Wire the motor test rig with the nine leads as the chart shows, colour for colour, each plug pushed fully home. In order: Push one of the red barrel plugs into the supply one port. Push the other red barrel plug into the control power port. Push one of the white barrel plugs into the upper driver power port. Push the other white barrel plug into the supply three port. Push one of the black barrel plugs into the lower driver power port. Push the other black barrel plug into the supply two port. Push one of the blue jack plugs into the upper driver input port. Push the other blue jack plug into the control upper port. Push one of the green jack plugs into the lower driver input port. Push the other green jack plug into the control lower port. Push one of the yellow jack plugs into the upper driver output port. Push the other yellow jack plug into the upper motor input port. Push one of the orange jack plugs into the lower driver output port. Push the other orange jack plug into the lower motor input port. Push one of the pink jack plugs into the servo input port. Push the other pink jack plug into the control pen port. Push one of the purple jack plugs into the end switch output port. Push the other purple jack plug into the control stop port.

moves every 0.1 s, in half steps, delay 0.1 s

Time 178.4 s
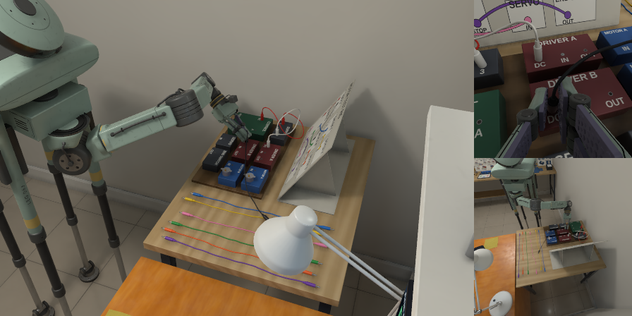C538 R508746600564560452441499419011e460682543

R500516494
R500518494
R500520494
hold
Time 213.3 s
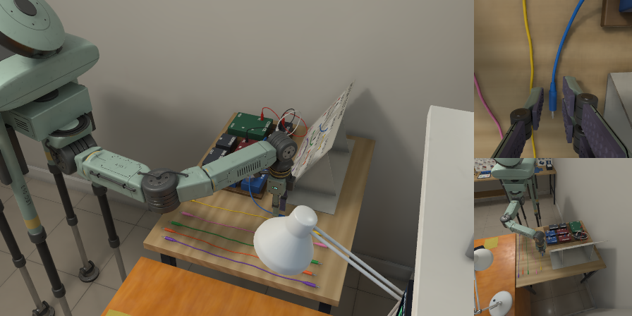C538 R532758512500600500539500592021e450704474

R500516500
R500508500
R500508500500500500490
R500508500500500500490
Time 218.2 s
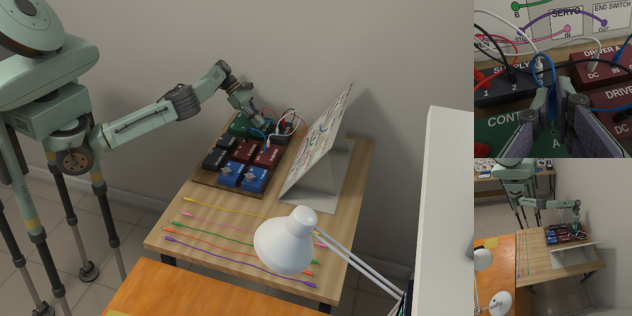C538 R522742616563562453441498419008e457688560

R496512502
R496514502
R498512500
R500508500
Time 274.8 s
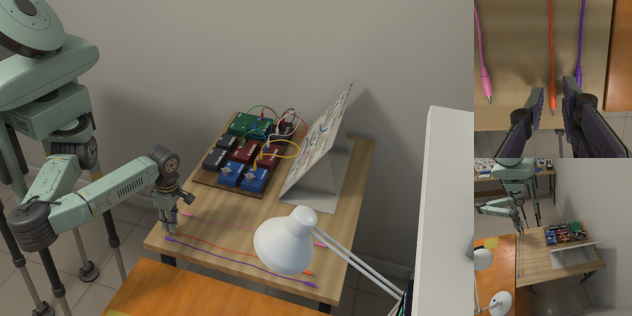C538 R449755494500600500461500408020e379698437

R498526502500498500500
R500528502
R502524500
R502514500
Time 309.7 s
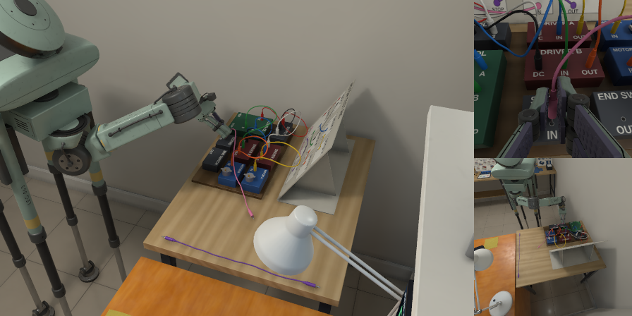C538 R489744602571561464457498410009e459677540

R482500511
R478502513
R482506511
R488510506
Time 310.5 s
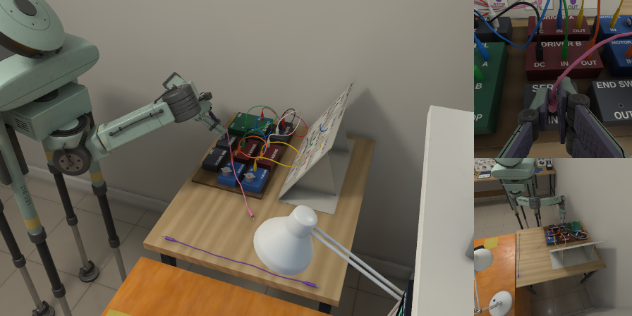C538 R486745604571560464457498410009e459678543

R500524500
hold
R500516500
hold
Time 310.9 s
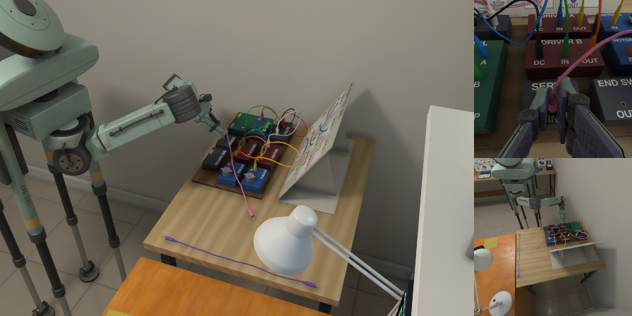C538 R486746604572560464457498410009e459679543

hold
hold
R500510498
R498506498500500504515
R498504498500500502512
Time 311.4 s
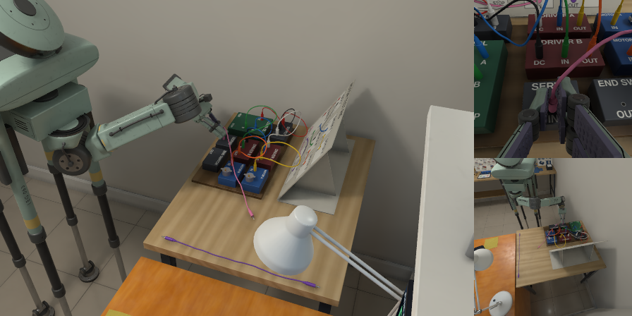C538 R486746604571560465457498410009e459679543

hold
hold
hold
hold
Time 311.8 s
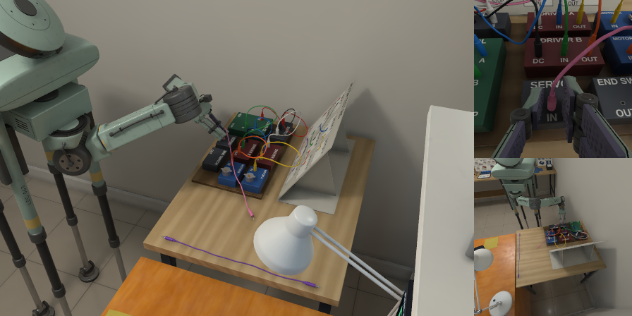C538 R486747604571561465457498410021e459679542

R484486509500500502500
R469468517500498504500
R459444518503494514500
R454424514503490528500
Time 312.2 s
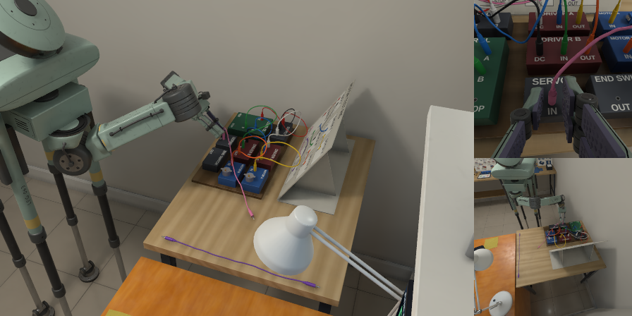C538 R482744606570562465458497409021e458677543

R456406510504484544500
R460396505504476556500
R471394485502462562500
R489400460500450562500e505504416
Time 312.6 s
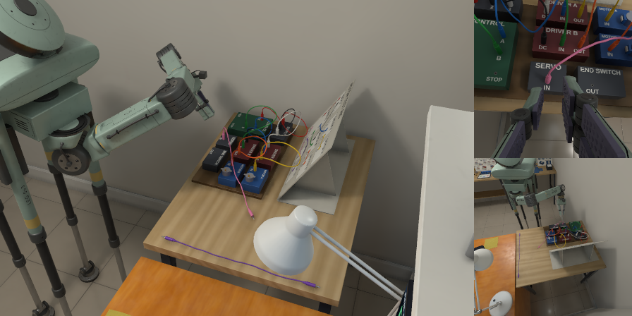C538 R472724608552582475472489405021e456669534

R513420427498442554500e508522404
R534450403496438542500e506532400
R550474392493438528500e494526398
R560490390491440518500e480510401
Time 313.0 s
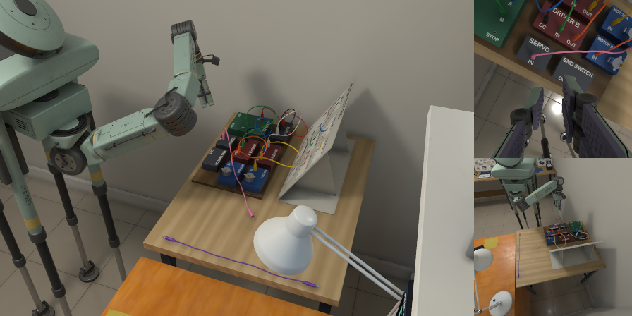C538 R474706594523597489518485403021e457672514

R560502386491442514500e472506403
R558506378492444512500e466508399
R554508378494444512500e467518409
R550506388494444510500e463508425
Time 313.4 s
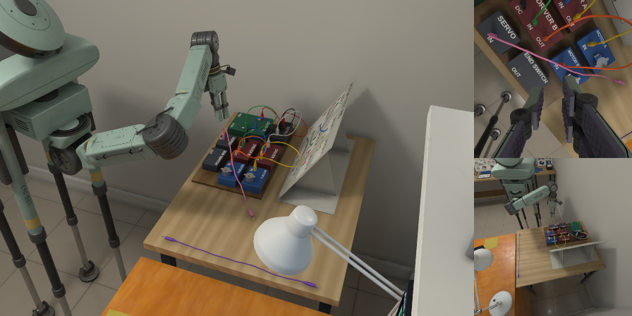C538 R487706569515599493560485422021e451675492

R550512394494440510500e466510437
R550520396496438510500e466508443
R550540400496436510500e474524449
R549560404498436510500e478530455
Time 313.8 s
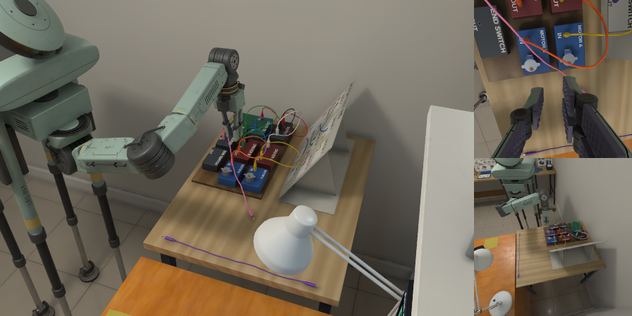C538 R498709545510599496589489457021e444678477

R539584411498438510500e476534455
R527600415498438508500e478544455
R518606433500442506500e479540461
R514606447502446506500e483540469
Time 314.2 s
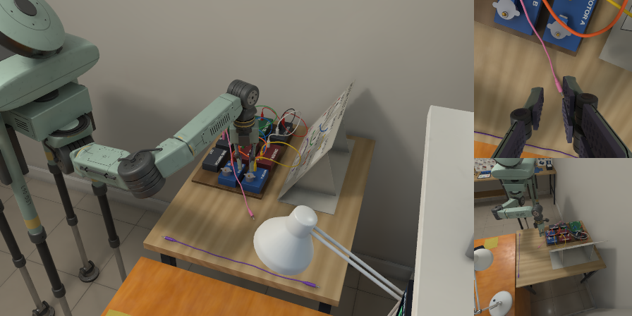C538 R506726525503600498600497502021e439686467

R513592464502462504500e491542478
R511578478500478502500e500542488
R508566490500488500500e502538492
R504554498
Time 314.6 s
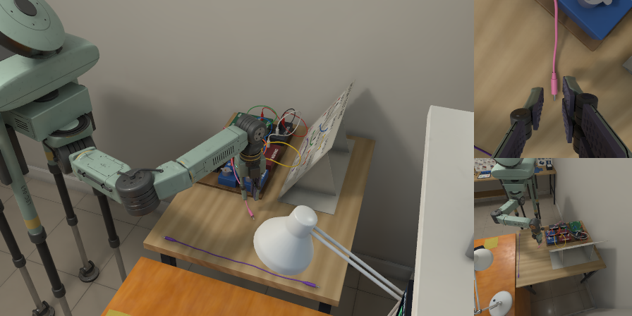C538 R509747516500600500595500532021e437695462

R500532500
hold
R500500500
hold
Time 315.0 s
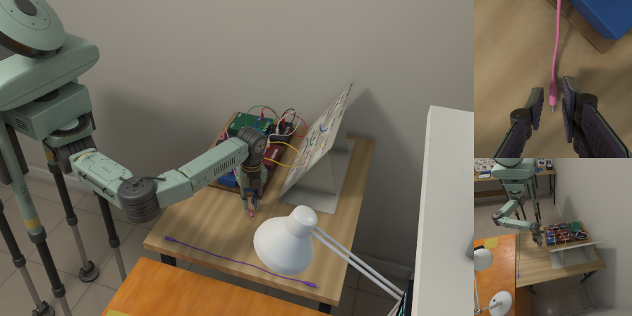C538 R510754515500600500594500533021e438699461

R500502500
R498514504
R498528508500502500500
R498532508
R500526504
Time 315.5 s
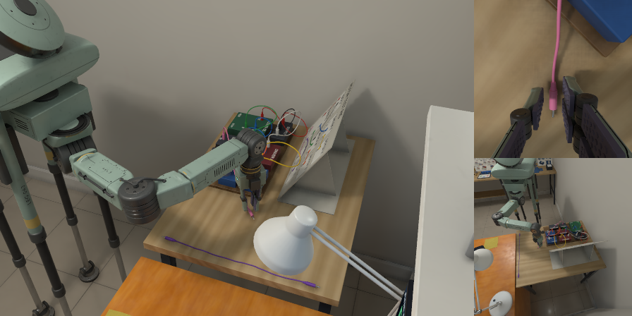C538 R510757516500600500594500533021e438701461

R500514500
hold
hold
R500500500500500500479
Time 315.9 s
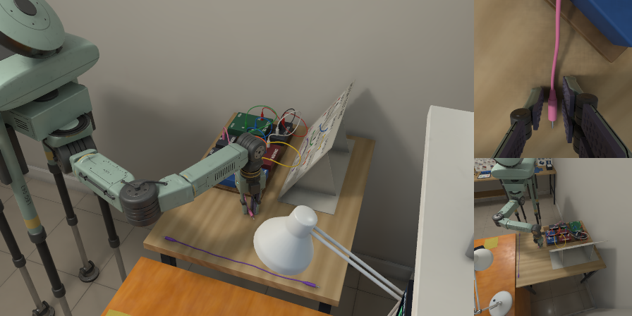C538 R510761517500600500595500533021e438702461

hold
hold
hold
hold
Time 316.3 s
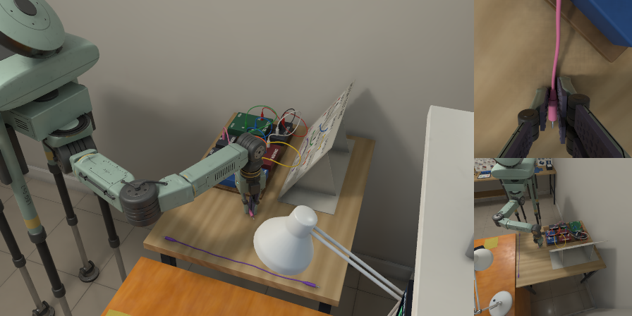C538 R510761517500600500595500533009e438702461

hold
hold
hold
R498474508
R499446520498504498500
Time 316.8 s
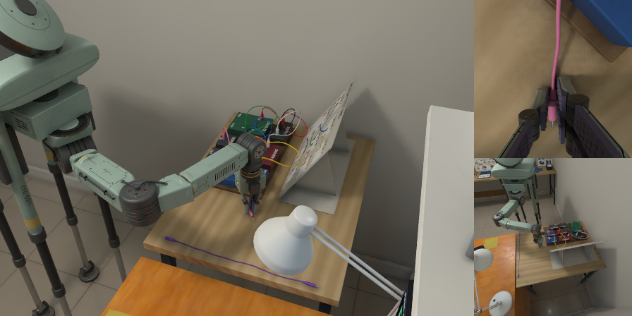C538 R510761517500600500595500533008e438702461

R497424538498516494500
R498412556496528490500
R499404570495536486500
R499402576497540484500
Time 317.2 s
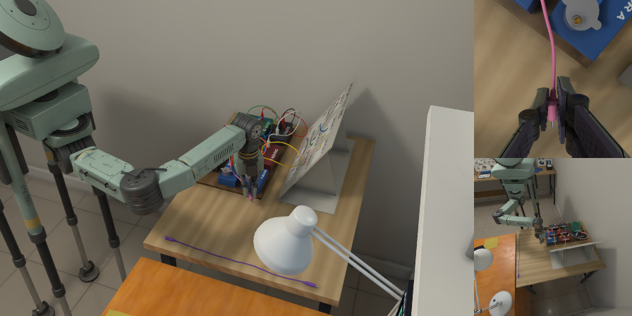C538 R509745525505600498598496521008e440693465

R499402582499542484500
R497406582499542482500
R491416590501542480500
R486424603503544480500e521450571
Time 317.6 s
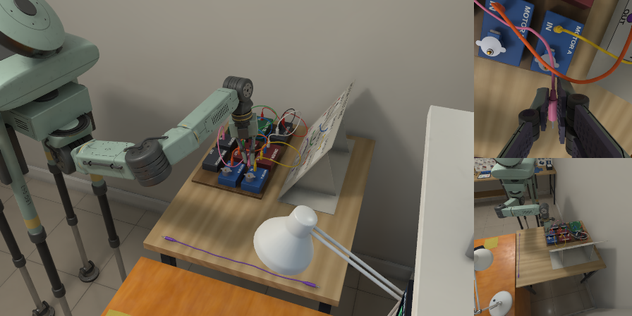C538 R509724542516598493598484491008e444678476

R484438609503546478500e533476579
R480448615505546478500e531476585
R476464615507544478500e521468587
R470476617509542476500e530490595
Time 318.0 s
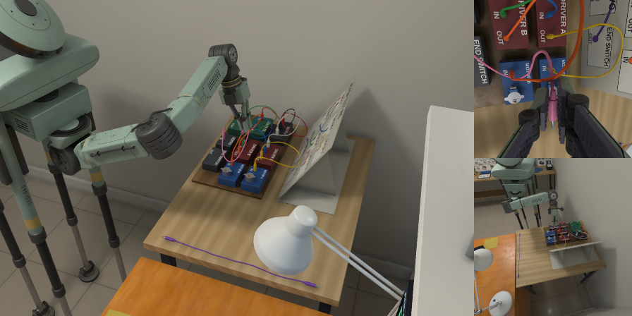C538 R505710566528595488585469458008e450670493

R462490621509540476500e528500599
R458500622511538478500e516490603
R458500622511538476500e506484612
R461500624513538475500
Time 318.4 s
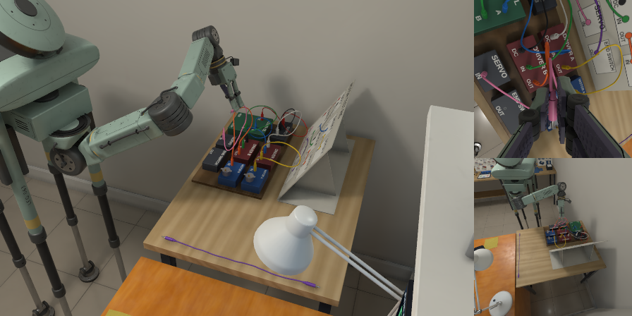C538 R497707592540590483562460433008e454667515

R462500621515536475500
R464498617515536475500
R466498619517536473500
R474506615519538471500
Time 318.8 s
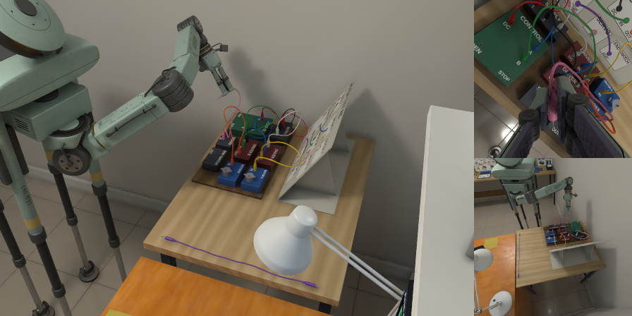C538 R489707619550584478532459415008e453665543

R496526610527544465500
R522548603532548457500
R554570566532546457500
R577580523531538461500
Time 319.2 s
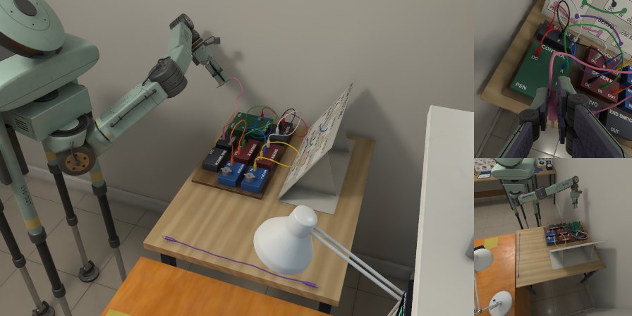C538 R488712644563573473491472404008e445672570

R578578495525528471500
R568572485517518479500e518536495
R551566484510510488500
R540562487506504494500
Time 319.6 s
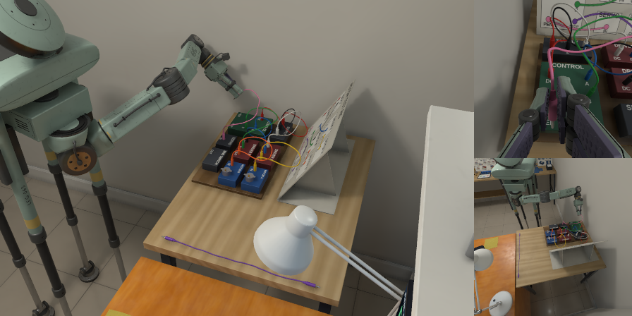C538 R502728646572562470465495406008e447682575

R530556489
R522546491
R512528496
R504510498
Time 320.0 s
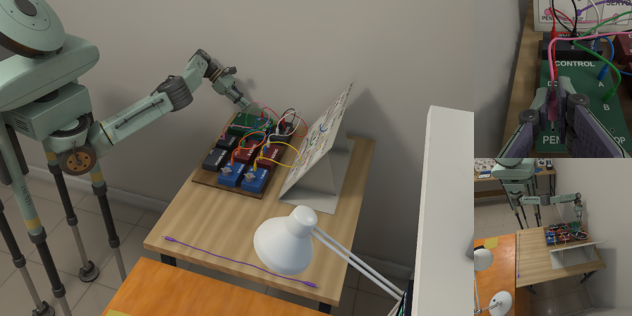C538 R509740644573561470464498407008e450689574

R500502498
hold
hold
hold
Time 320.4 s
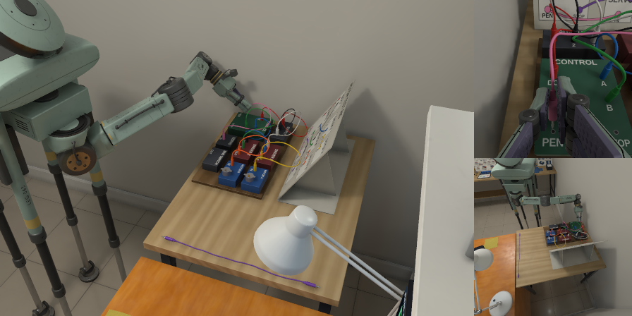C538 R510741643573561470464498407008e450689574

hold
hold
R500508498
R502516498
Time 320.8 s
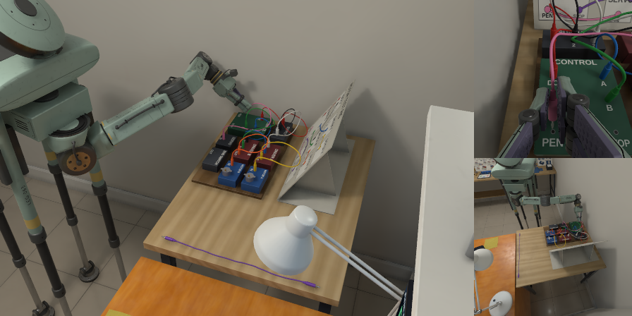C538 R510741643573561470464498407008e450689574

R502518500
R500512500
R498508500
R498510500
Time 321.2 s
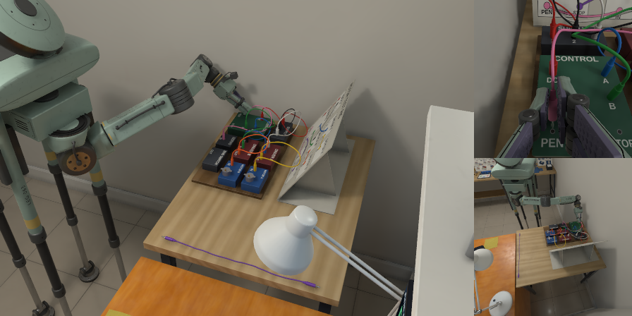C538 R510744643573561470464498407008e450690574

R494508502
R490504504
R488500506
R488496506
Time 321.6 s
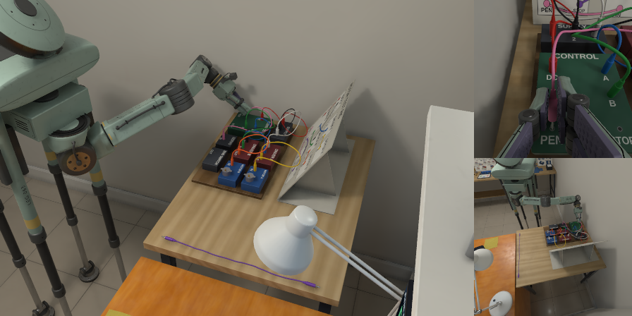C538 R509745643573561470463498407008e450691574

R490496506500500502500
hold
R500500500
hold
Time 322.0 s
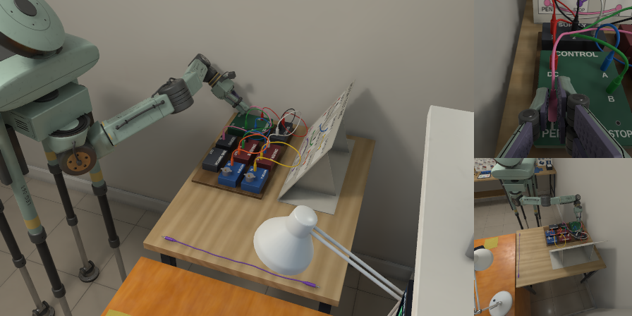C538 R508744644573561470463498407008e450691575

R500498498
R504490498
R508484498500498500500
R514490495
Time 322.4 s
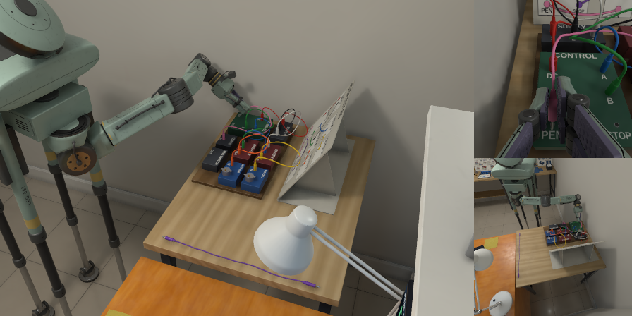C538 R508743644573561470464498407008e450690574

R518498493
R514502495
hold
R500500500
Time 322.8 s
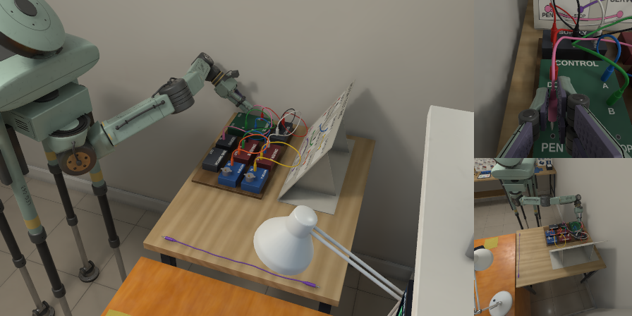C538 R511742643573561470464498407008e451690573

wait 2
R498506498
R494510498
R496508500
hold
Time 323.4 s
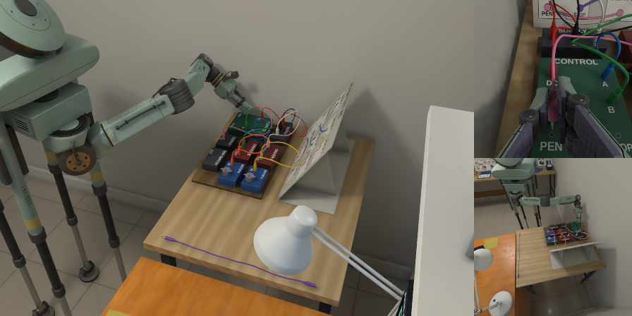C538 R510743643573561470464498407008e451690573

hold
hold
R498500502
R496502502
R496506502
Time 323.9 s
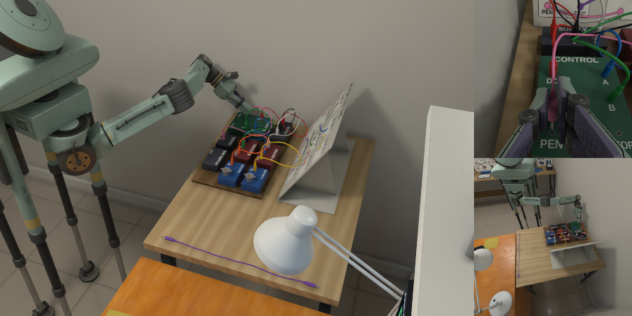C538 R510744643573561470464498407008e451690573

R498510500
R500508500
R500504500
R496502502
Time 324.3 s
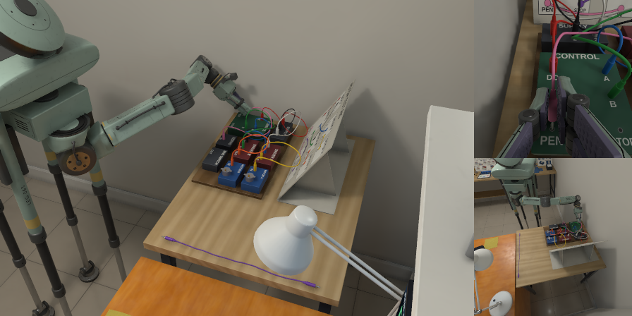C538 R510745643573561470464498407008e451691573

R492498502
R490496504
R490496504
R492498504
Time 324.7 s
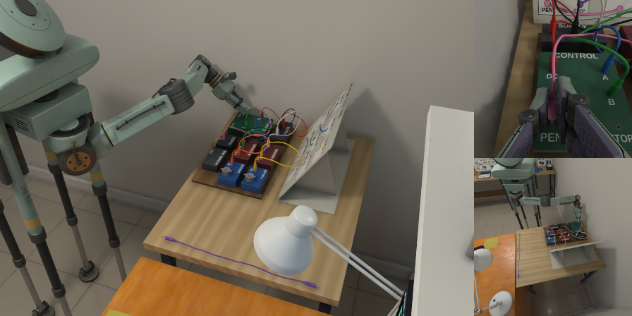C538 R508744644574561470464498407009e450690574

hold
R496500502
hold
hold
hold
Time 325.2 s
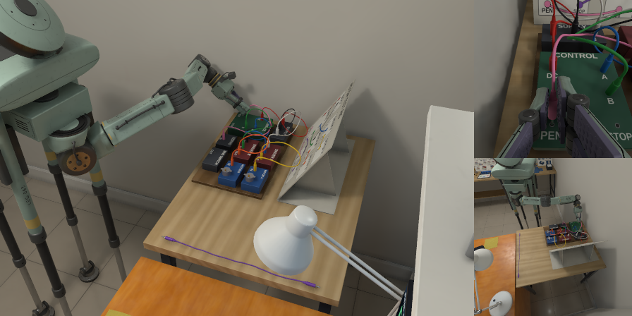C538 R508744644574561470464498407008e450690574

R490498504
R484496507
R480498509
R482504507
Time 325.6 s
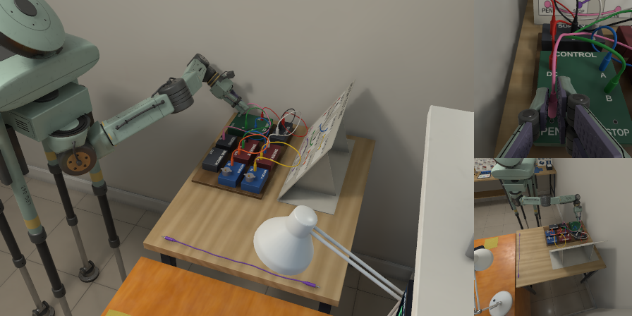C538 R506743644574561470464498407009e450690574

R488508506
R494512504
R496516504
R496516502
